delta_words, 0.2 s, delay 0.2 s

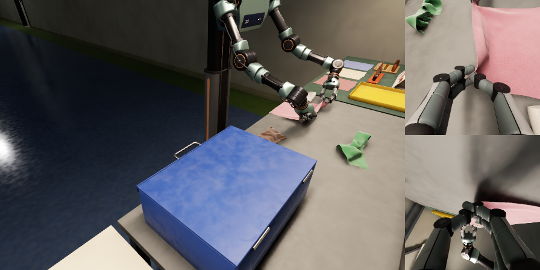R 557 582 1092, 57 69 44, -78 29 56, 0, tips 0 1 143, 12 -9 141, -12 3 148. L 731 582 1291, -36 69 -63, -74 21 64, 0, tips 0 0 144, 12 -4 146, -12 -2 146. Base. Camera 1458, 0 54 84, 100 0 0

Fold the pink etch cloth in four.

R right 3 down 1 near 4 tipaway 0t500524483i500489492m500473483 L right 4 near 3 tipaway 0t500472480i500524487m500523487 B500500500
